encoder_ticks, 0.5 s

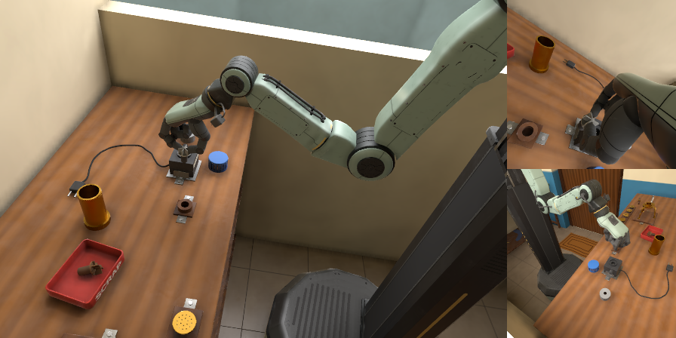R joints -3 10 107 -1 -80 2, 631 43 123, 0 1 -100, 100 1 0, 8, tips 23 36 129, 24 72 131, 8 54 76, -13 51 68. Torso joints 742. Camera 332 671 704, 13 -73 -67, -95 -28 11
2017,2161,3264,2037,1138,2075,8,23,36,129,24,72,131,8,54,76,-13,51,68,742

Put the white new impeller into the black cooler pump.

2082,2191,3189,2037,1183,2067,0,23,44,126,25,65,127,8,54,76,-13,50,68,742
